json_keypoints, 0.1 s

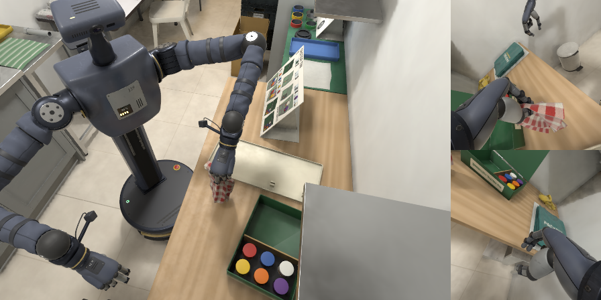R 525 -343 135, 0 0 -100, 91 42 0, 36, tips 15 21 125, 24 72 126, 6 72 125, -10 40 66, -21 38 59. L 505 93 186, 1 -1 -100, -46 89 -1, 0, tips 15 -35 125, 24 -48 125, 7 -50 125, -10 -43 56, -22 -42 51. Base. Camera 874 -206 1002, -44 40 -81, 67 74 0
{"right": {"points": [525.0, -343.0, 255.0, 499.9, -354.1, 134.9, 550.6, -330.9, 135.1], "thumb": [14.7, 21.3, 124.5], "index": [23.9, 72.0, 125.5], "middle": [6.4, 72.3, 124.9], "ring": [-10.0, 40.0, 66.3], "little": [-21.2, 38.5, 59.4]}, "left": {"points": [504.2, 94.0, 305.6, 500.4, 102.1, 185.6, 509.7, 84.3, 185.7], "thumb": [14.8, -35.2, 125.1], "index": [24.3, -47.9, 124.9], "middle": [7.0, -50.5, 124.7], "ring": [-9.9, -43.0, 55.8], "little": [-21.8, -41.9, 51.0]}, "base": [0.0, 0.0, 0.000]}

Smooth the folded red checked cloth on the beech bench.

{"right": {"points": [525.5, -343.6, 254.5, 500.5, -354.7, 134.4, 551.0, -331.6, 134.7], "thumb": [14.3, 21.0, 124.5], "index": [24.4, 72.6, 126.0], "ring": [-10.1, 40.0, 66.3], "little": [-21.4, 39.4, 58.7]}, "left": {"points": [501.8, 99.6, 307.3, 497.3, 108.2, 187.2, 506.6, 90.5, 187.3], "thumb": [18.8, -70.2, 108.4], "index": [18.2, -32.9, 117.5], "middle": [4.6, -37.3, 117.4], "ring": [-10.0, -43.3, 55.7], "little": [-21.1, -41.1, 51.6]}, "base": [0.1, 0.0, 0.000]}
